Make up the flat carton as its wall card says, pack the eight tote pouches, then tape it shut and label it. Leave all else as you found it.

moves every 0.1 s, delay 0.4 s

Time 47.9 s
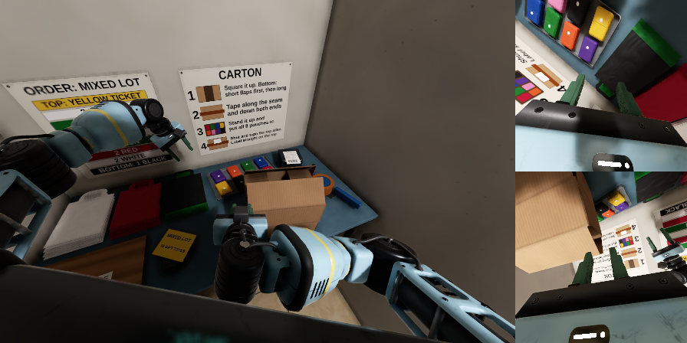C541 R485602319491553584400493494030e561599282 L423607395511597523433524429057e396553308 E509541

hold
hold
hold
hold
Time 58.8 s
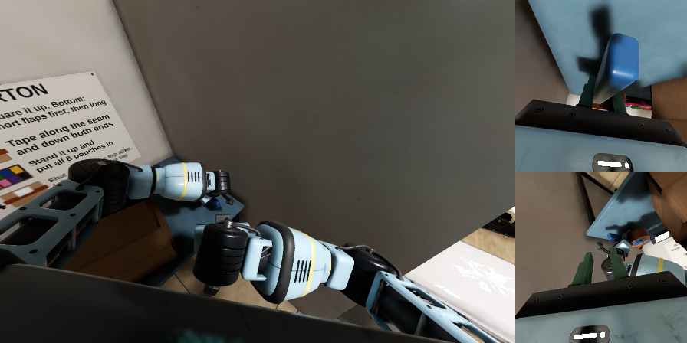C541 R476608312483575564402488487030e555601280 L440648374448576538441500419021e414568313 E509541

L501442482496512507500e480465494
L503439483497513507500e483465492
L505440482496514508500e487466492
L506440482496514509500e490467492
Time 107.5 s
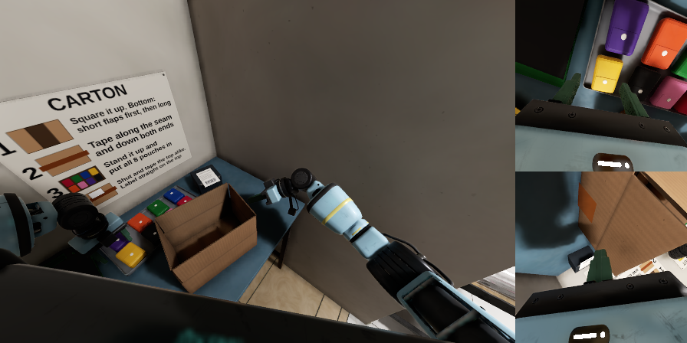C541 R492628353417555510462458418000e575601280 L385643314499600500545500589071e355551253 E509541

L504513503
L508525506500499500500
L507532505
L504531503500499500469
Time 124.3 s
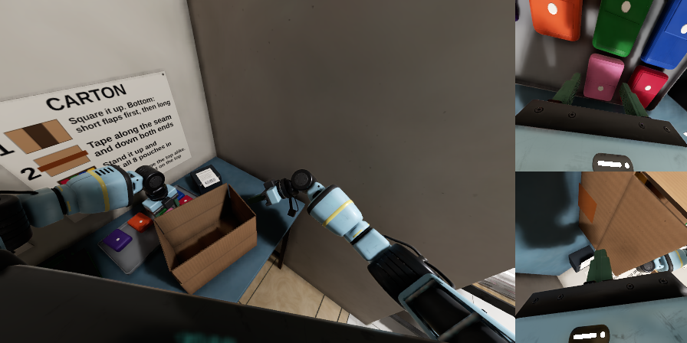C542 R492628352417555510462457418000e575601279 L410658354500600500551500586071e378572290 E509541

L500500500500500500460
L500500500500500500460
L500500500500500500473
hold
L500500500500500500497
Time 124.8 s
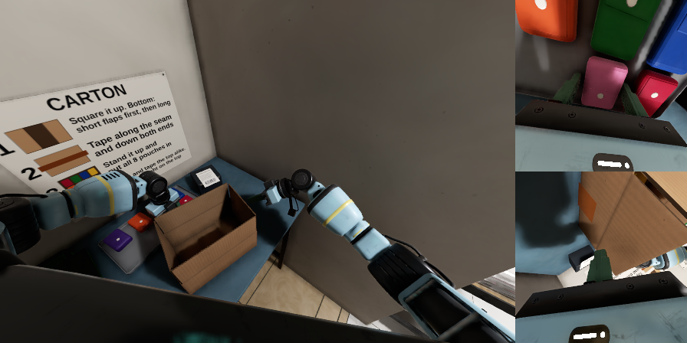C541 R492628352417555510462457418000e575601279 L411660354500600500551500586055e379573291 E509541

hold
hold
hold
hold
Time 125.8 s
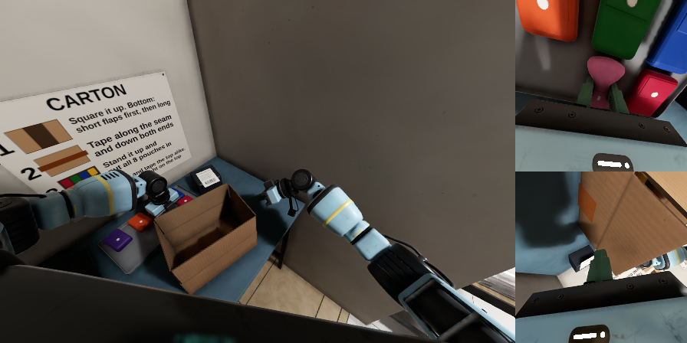C542 R492628352417555509462457418000e575601279 L411653354500600501550500587027e376569289 E509541

L523442487506471499500
L528452482506471499509
L535465477505472500500
L543476473505472500500
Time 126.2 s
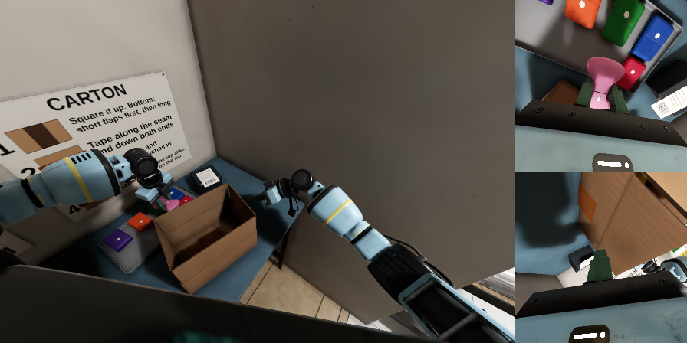C541 R492628353417555510462458418000e575601280 L417623351498600508518493598019e371559285 E509541

L550488468505472500500
L553497465505472500500e523504527
L546510469505476500500
L536523476504480500500
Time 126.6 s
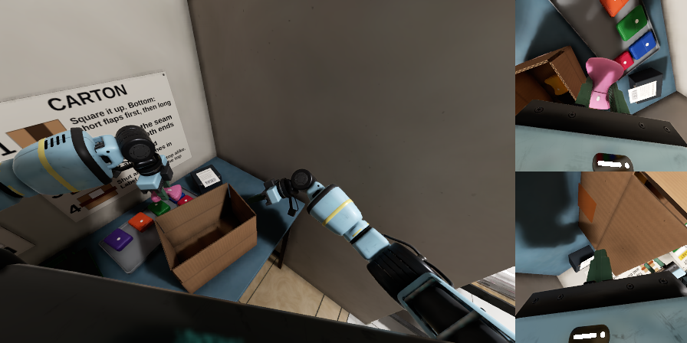C541 R492628353417555509462457418000e575601280 L428608342494599514482485597028e372556288 E509541

L521540488502487500500
L508554499500494500500
L500562505
L497563507e504523495
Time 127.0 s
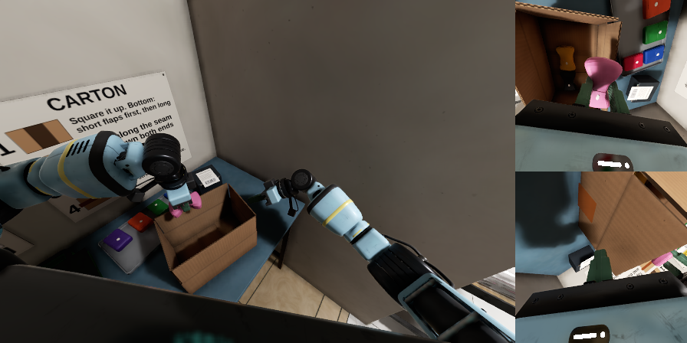C541 R492628352417555509462457418000e575601279 L448609328487597519448477582028e382560298 E509541

L496561506e504521495
L496555505e505520496
L496547503
L497534503
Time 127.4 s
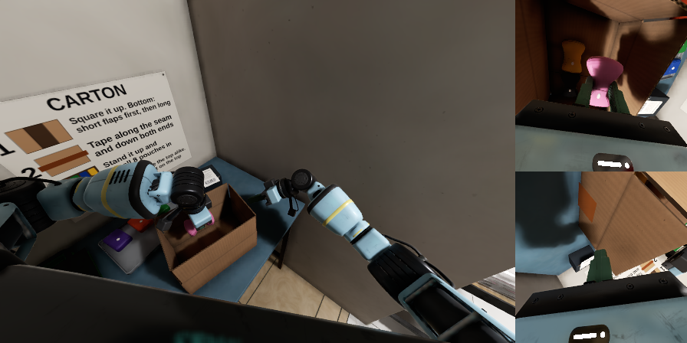C541 R492628352417555510462458418000e575601279 L452636328485597518441476577028e386571298 E509541

L499518501
hold
L500500500501500500500
hold
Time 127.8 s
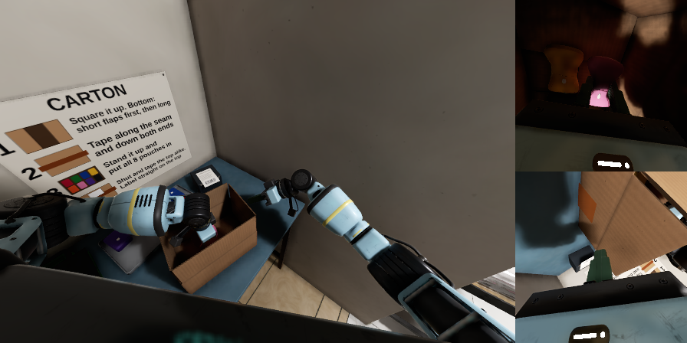C541 R492628352417555510462457418000e575601279 L450654330485597518441477577028e388579296 E509541

hold
L500499500500500500540
hold
hold
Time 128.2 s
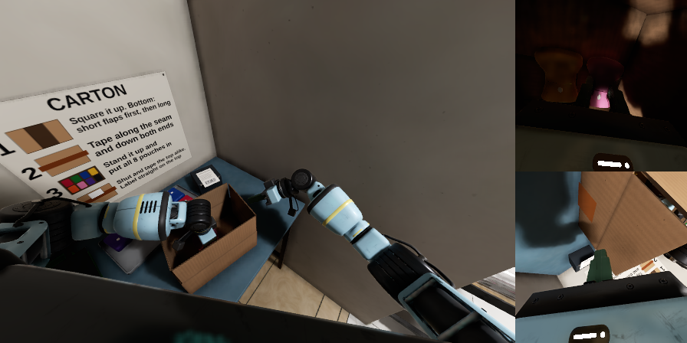C541 R492628352417555510462458418000e575601279 L450657330485597519441476577028e389580296 E509541

hold
hold
hold
L501496500
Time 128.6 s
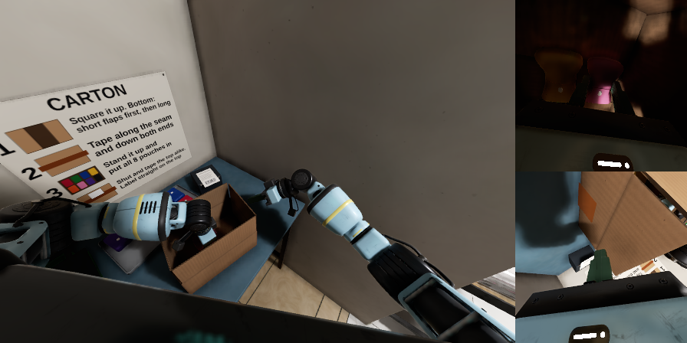C541 R492628352417555510462457418000e575601279 L451657330485597519441476577061e389580296 E509541

L504472497
L507446494
L508432493e494472507
L507431494e496471508
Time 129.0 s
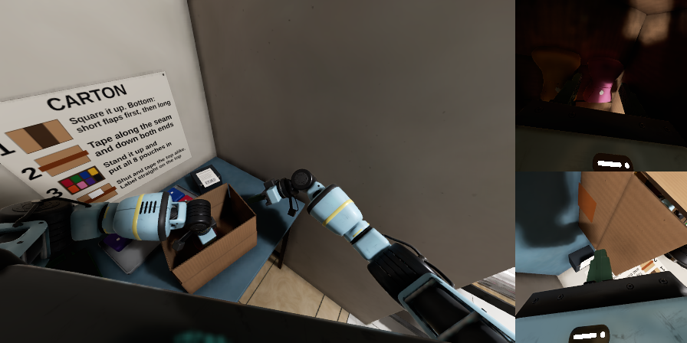C541 R492628352417555510462457418000e575601279 L451656330485597519441476577068e388580296 E509541

L506431497e499471509
L505434500499501500505e500472508
L498446510498505500500
L489462523497511500500
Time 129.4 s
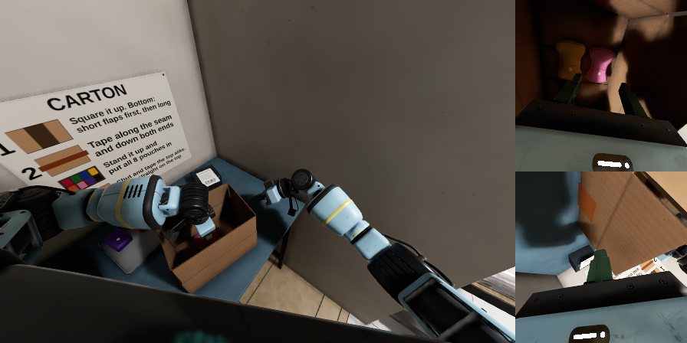C541 R492628352417555510462458418000e575601279 L453630328486597520441475577068e386569299 E509541

L478485539496519500500
L469502551495525500500
L466514554494528500500
L466520551494530500500
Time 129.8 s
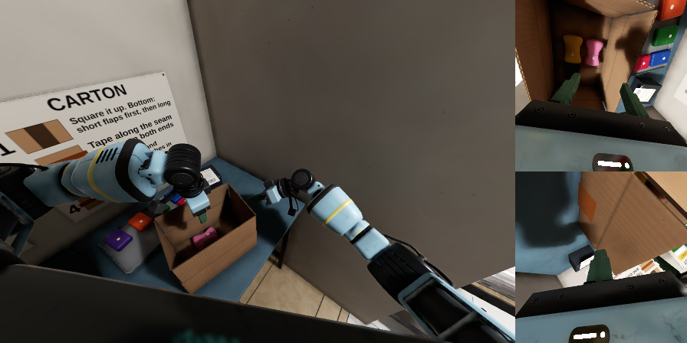C541 R492628352417555510462457418000e575601280 L452607332487597519448477582073e385559300 E509541

L468528544495530500500
L471535536495530500500
L473544529494531500500
L474549524494532500500
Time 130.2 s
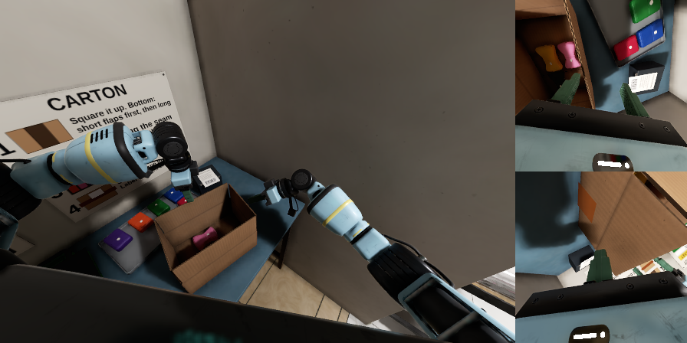C541 R492628352417555510462457418000e575601279 L439611353494599513484486598073e382559298 E509541

L474553521494532500500e517516510
L476550518495529501500
L485532511497519501500
L495512504
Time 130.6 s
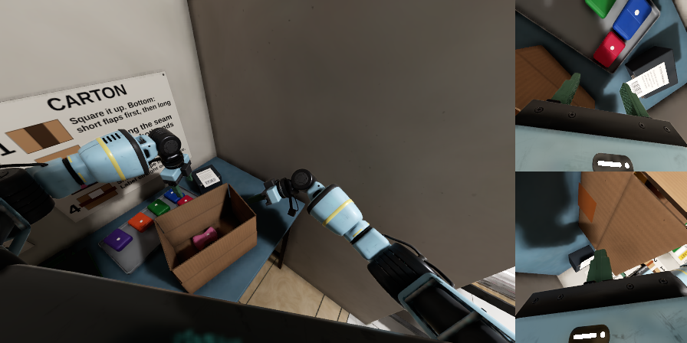C541 R492628352417555510462458418000e575601279 L428628367499600505529496596073e386564300 E509541

hold
hold
hold
hold
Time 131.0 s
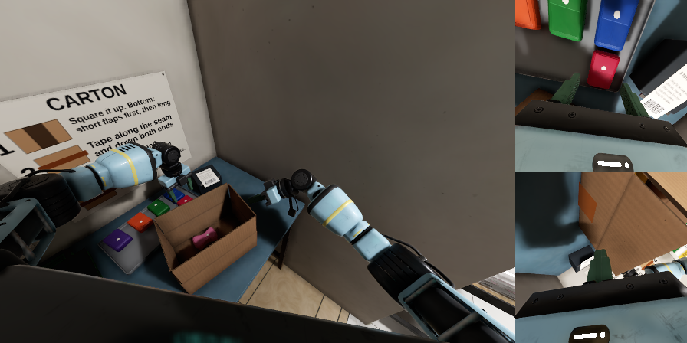C542 R492628352417555510462458418000e575601279 L421642372500600499555500584073e392569303 E509541

L500501500
hold
hold
hold
L500514500
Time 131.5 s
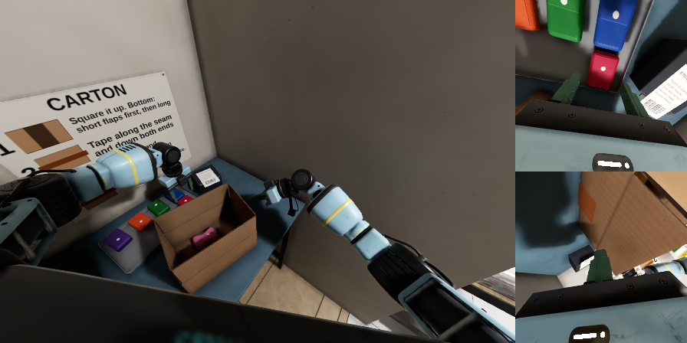C541 R492628352417555510462457418000e575601279 L421642372500600500555500584073e392569303 E509541

L501529501
L501536500
L500531500501500500470
L498519497
L496507495
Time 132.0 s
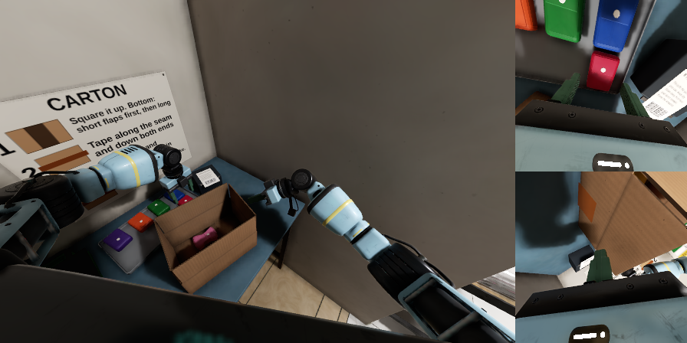C541 R492628352417555510462457418000e575601279 L422648372500600499554501584073e394572303 E509541

L497506496
L498511497
L499509499
L499503500499500500497
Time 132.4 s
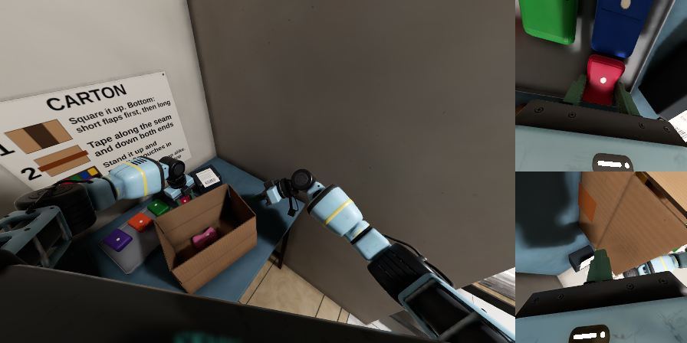C541 R492628352417555510462458418000e575601279 L421657371500600500554500584043e395576303 E509541

L500501500500500500509
L500501500500500500490
L499501499500500500490
L500501500500500500490
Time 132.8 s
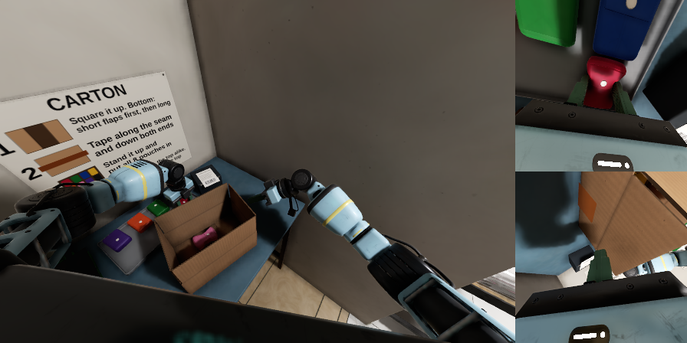C541 R492628352417555510462457418000e575601279 L421660371500600500554500584040e396577302 E509541

L500502500500500500494
hold
hold
L499501499
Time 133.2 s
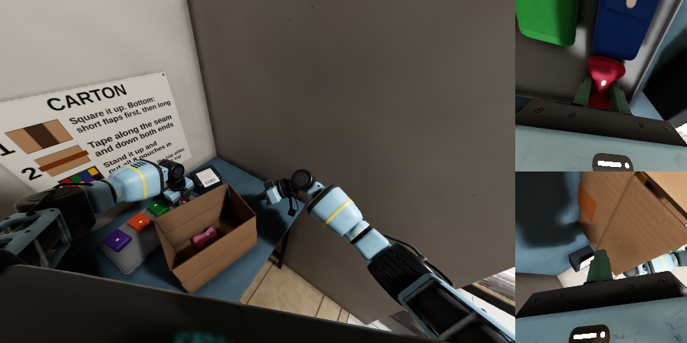C541 R492628352417555510462457418000e575601279 L421660371500600501554499584030e396577302 E509541

hold
hold
hold
L500498500
L502480502499499500500
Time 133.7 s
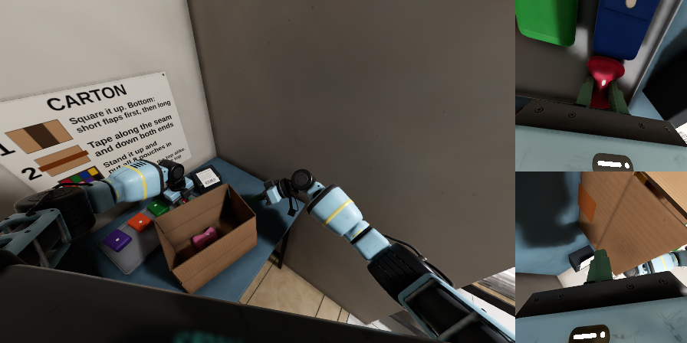C541 R492628352417555510462457418000e575601279 L421659371500600501555499584026e395577302 E509541

L505460504500497500500e491479502
L511447500502491500500e484473499
L515445492503484500500
L519445487504478500500
L522444484505475500500
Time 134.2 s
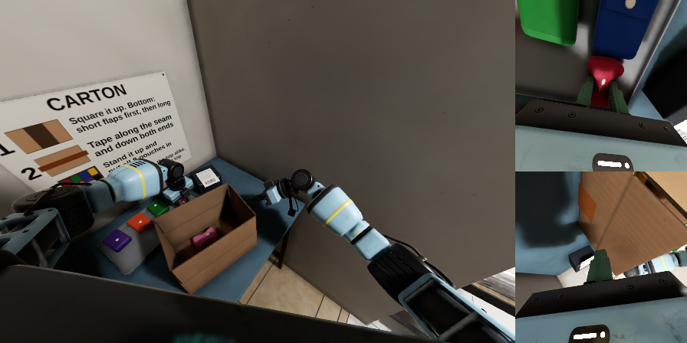C541 R492628352417555509462457418000e575601279 L421654371500600500554500584026e393573302 E509541

L524446481505473500500
L525449479506472499500
L529458476506473499500e496485500
L533468471505473500500e502488504
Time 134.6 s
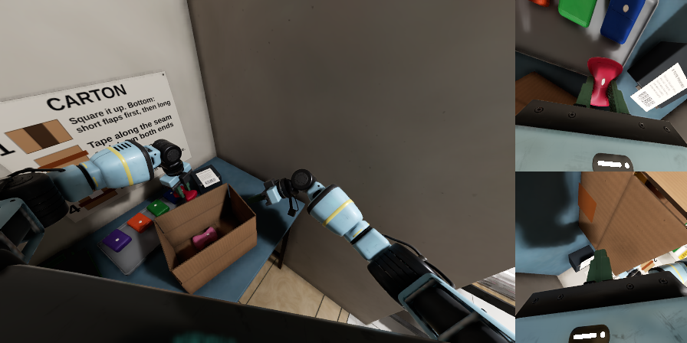C541 R492628352417555510462457418000e575601279 L428630367499600506531495595026e385563299 E509541

L539481466504473500500e509495508
L543489463505473500500
L544498462505474500500
L543506465504476499500
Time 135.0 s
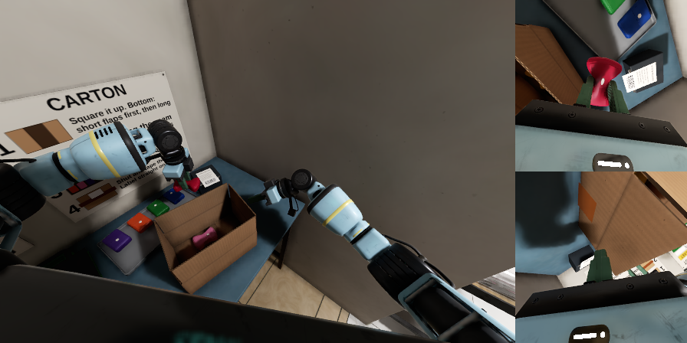C541 R492628352417555509462457418000e575601279 L439610357495599514491486599026e383557299 E509541

L536519476503481499500
L528533489502487500500
L519546503501493500500e521521507
L513554513e518522504
